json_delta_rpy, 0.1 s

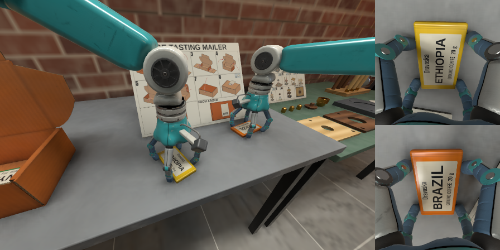R 541 -215 792, 0 0 -100, 96 -28 0, 86, tips 0 -50 124, 48 0 123, 0 49 123, -50 0 123. L 391 32 792, 0 0 -100, -99 14 0, 88, tips 0 55 123, 45 0 123, 0 -46 123, -51 0 123. Base. Head 0 33. Camera 166 0 1042, 84 0 -54, 0 -100 0

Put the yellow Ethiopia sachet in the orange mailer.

{"right": {"grip": 0.64, "thumb": {"thumb_x": 0.0, "thumb_y": 2.7, "thumb_z": 1.0}, "index": {"index_x": -4.5, "index_y": 0.0, "index_z": 0.0}, "middle": {"middle_x": 0.0, "middle_y": -8.1, "middle_z": -0.1}, "ring": {"ring_x": 7.7, "ring_y": 0.0, "ring_z": -0.1}}, "left": {"index": {"index_x": -1.0, "index_y": 0.0, "index_z": 0.0}}}
